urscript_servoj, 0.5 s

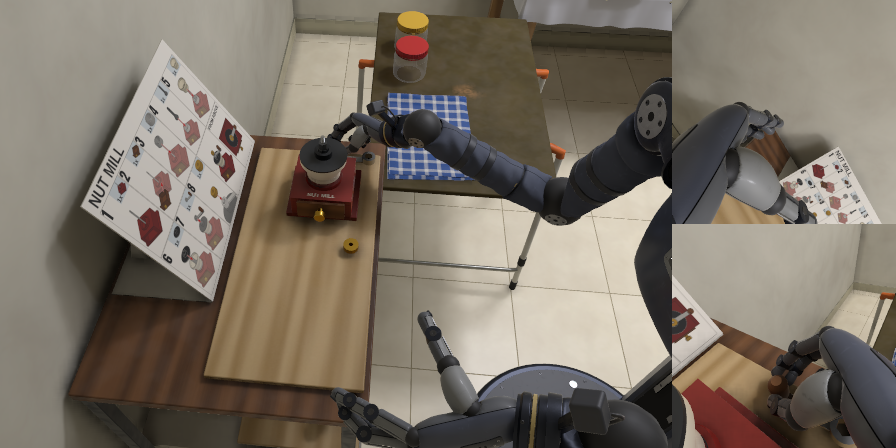R joints 5 17 25 103 -2 -60 77, 546 -526 41, 70 10 -71, 14 -99 0, 17, tips 15 31 124, 24 63 125, 6 62 124, -10 40 61, -21 40 55. L joints 34 20 -15 137 23 -84 119, 534 101 362, 54 -84 -9, -79 -54 29, 96, tips 15 12 123, 21 -106 124, 4 -106 125, -13 -107 122, -28 -104 102. Torso joints 710. Base. Camera 598 330 900, -4 -60 -80, -100 7 -1
servoj([0.0849, 0.3034, 0.4427, 1.7890, -0.0283, -1.0542, 1.3482]) # right
rq_move(211) # right
set_thumb([0.015, 0.031, 0.124]) # right
set_index([0.024, 0.063, 0.125]) # right
set_middle([0.006, 0.062, 0.124]) # right
set_ring([-0.010, 0.040, 0.061]) # right
set_little([-0.021, 0.040, 0.055]) # right
servoj([0.6005, 0.3512, -0.2604, 2.3851, 0.4049, -1.4643, 2.0801]) # left
rq_move(0) # left
set_thumb([0.015, 0.012, 0.123]) # left
set_index([0.021, -0.106, 0.124]) # left
set_middle([0.004, -0.106, 0.125]) # left
set_ring([-0.013, -0.107, 0.122]) # left
set_little([-0.028, -0.104, 0.102]) # left
set_torso([0.710])
set_base([0.000, 0.000, 0.0000])

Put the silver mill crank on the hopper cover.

servoj([0.1249, 0.3358, 0.4435, 1.8629, -0.0069, -1.1760, 1.3354]) # right
rq_move(250) # right
set_thumb([0.016, 0.047, 0.119]) # right
set_index([0.023, 0.053, 0.122]) # right
set_middle([0.005, 0.055, 0.122]) # right
set_ring([-0.010, 0.041, 0.057]) # right
set_little([-0.021, 0.040, 0.053]) # right
servoj([0.6019, 0.3514, -0.2595, 2.3854, 0.4062, -1.4658, 2.0804]) # left
set_base([0.000, 0.000, -0.0001])
